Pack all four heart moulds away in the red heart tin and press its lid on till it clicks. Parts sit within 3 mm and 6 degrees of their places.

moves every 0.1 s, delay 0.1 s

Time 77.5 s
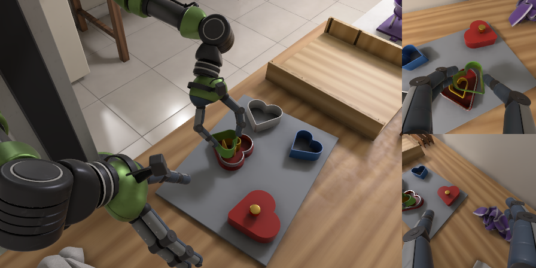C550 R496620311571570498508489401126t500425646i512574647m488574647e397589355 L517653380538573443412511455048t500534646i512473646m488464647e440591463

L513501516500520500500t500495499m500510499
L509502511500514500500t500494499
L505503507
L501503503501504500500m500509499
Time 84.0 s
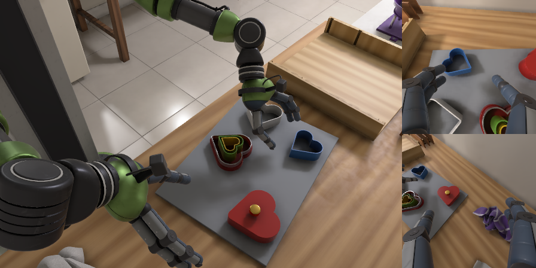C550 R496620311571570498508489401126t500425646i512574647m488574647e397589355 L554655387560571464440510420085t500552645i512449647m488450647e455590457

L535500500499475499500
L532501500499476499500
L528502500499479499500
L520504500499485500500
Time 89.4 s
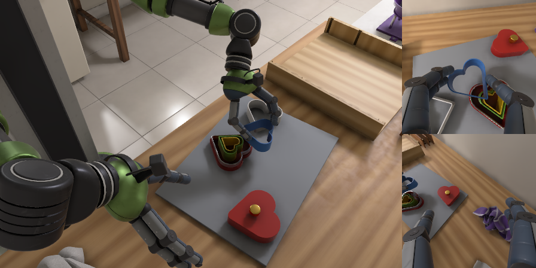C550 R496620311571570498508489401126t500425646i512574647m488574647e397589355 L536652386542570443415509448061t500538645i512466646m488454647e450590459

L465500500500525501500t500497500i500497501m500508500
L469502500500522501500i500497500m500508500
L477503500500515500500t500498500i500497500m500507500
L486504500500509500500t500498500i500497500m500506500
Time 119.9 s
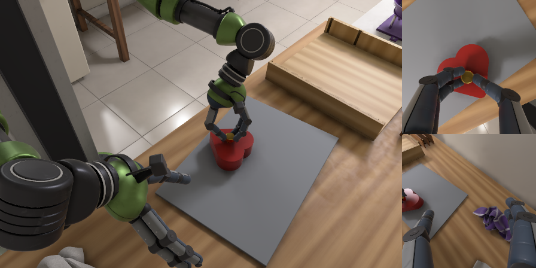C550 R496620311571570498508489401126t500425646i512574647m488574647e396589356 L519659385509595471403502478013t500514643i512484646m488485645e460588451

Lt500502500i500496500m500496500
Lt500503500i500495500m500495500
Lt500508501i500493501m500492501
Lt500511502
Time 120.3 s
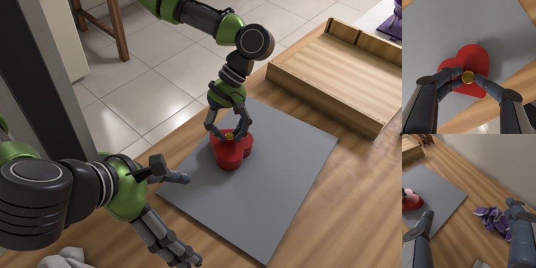C550 R496620311571570498508489401126t500425646i512574647m488574647e397589355 L520660385509595471403503478020t500518643i512480646m488481645e460588451

Lt500508502i500496501m500495501
Lt500504501m500496501
Lm500496501
L499499501i500499500m500496501
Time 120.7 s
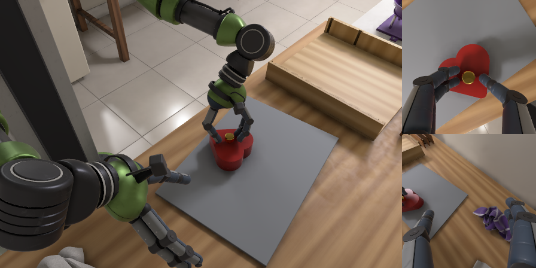C550 R496620311571570498508489401126t500425646i512574647m488574647e396589356 L520660385509595471403503478035t500527645i512475647m488476646e460588451

hold
L499498500
L499497500m500497501
L499493500m500498501
L499486501t500504501i500495500m500496500
L499472503499500499500
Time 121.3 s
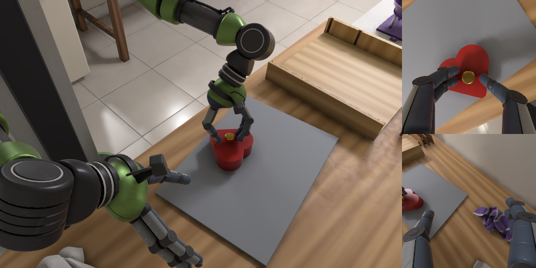C550 R496620311571570498508489401126t500425646i512574647m488574647e396589355 L520659385509595471403503478037t500527645i512474647m488472647e460588451

L499460508497499499500t500504500m500498499
L498453518492497498500t500507500i500493500m500494500
L497454530486495498500
L496466540482493497500
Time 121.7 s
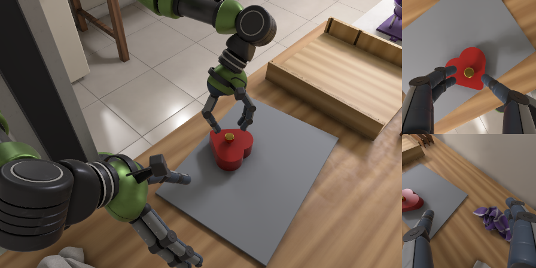C550 R496620311571570498508490401126t500425646i512574647m488574647e396589356 L519649387511594468403503477047t500532646i512469647m488469647e457589453

L495479545479492496500
L495491547478492495500
L495497545478492494500
L496500537482493494500
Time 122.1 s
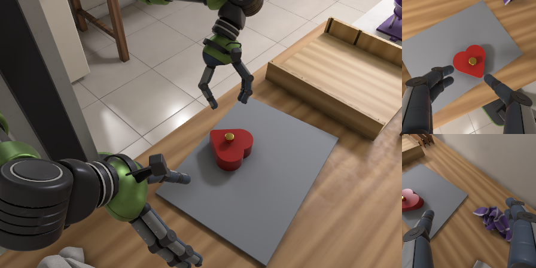C550 R496620312571570498508489401126t500425646i512574647m488574647e396589355 L518640400517585450405501469055t500537646i512465647m488464647e444591462

L496500526488494496500
L498500515493497497500
hold
hold
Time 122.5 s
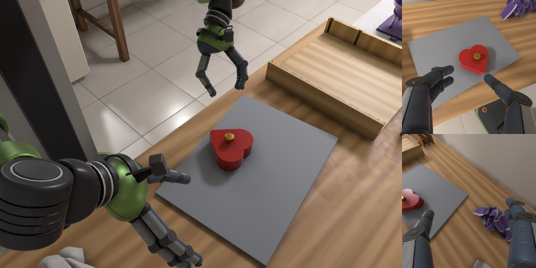C550 R496620311571570498508489401126t500425646i512574647m488574647e397589355 L518640409525575439407500463055t500537646i512465647m488464647e435591464

hold
hold
hold
hold
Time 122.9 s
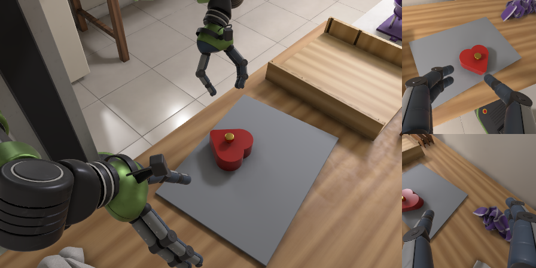C550 R496620311571570498508489401126t500425646i512574647m488574647e397589355 L518640409525574438407500463055t500537646i512465647m488464647e435591464

hold
L499499500
hold
hold
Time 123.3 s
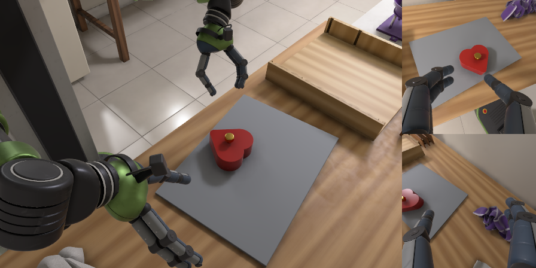C550 R496620311571570498508489401126t500425646i512574647m488574647e397589355 L518640410525574438407500463055t500537646i512465647m488464647e435591464

hold
hold
hold
hold
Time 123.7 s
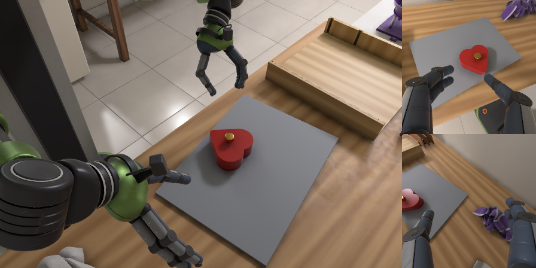C550 R496620311571570498508489401126t500425646i512574647m488574647e397589355 L518640409525574438407500463055t500537646i512465647m488464647e435591464

done
